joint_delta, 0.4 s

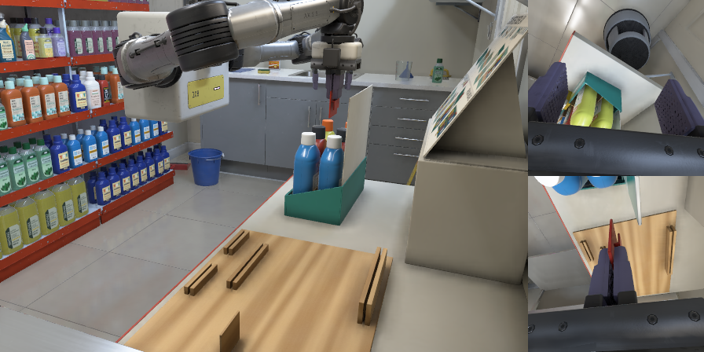R joints 104 41 -87 105 103 -99 158, 494 -174 319, 0 0 -100, 100 -3 0, 2. L joints 86 71 -69 131 100 -103 -4, 370 320 268, 0 0 -100, 91 42 0, 94. Torso joints 364. Camera 716 -1134 461, -35 88 -32, 93 37 2

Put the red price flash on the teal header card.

R530390502418526492532498 L499500500501499501501500
